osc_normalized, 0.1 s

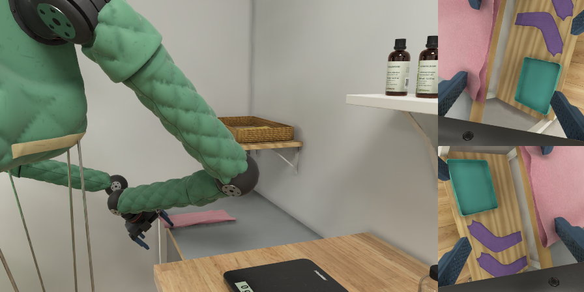R 577 98 776, 66 -15 -74, 63 -43 65, 110. L 631 178 777, 38 -56 -74, -63 43 -65, 110. Base. Camera -360 -895 1360, 78 60 -18, 61 -80 0

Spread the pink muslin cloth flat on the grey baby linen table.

[-0.012, 0.010, 0.000, 0.000, 0.000, 0.000, -0.99, -0.010, 0.006, 0.002, 0.000, 0.000, 0.000, -0.99, 0.000, 0.000, 0.000]
